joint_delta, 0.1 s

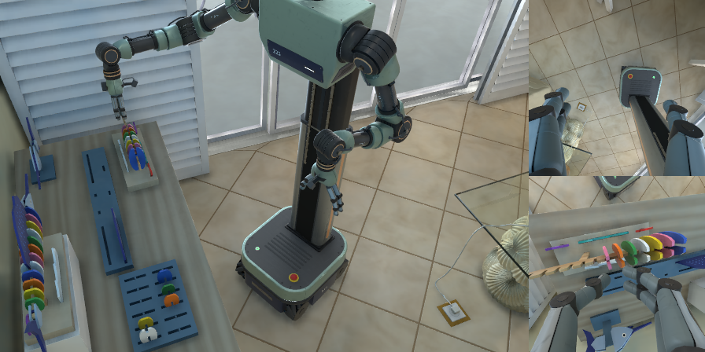R joints 13 51 74 60 -89 -71, 475 -532 240, 11 18 -98, 51 84 21, 16, tips 0 -17 146, 12 16 146, -12 16 146. L joints -27 12 138 11 -110 99, 259 258 220, 0 0 -100, 0 -100 0, 126, tips 0 75 145, 12 -74 147, -12 -74 147. Torso joints 918. Base. Camera 1155 810 1375, -52 -46 -72, -69 73 3

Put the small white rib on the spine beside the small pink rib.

R531457481437521662501t500500500i500500500m500500500 L501500499500499500500 B500500500
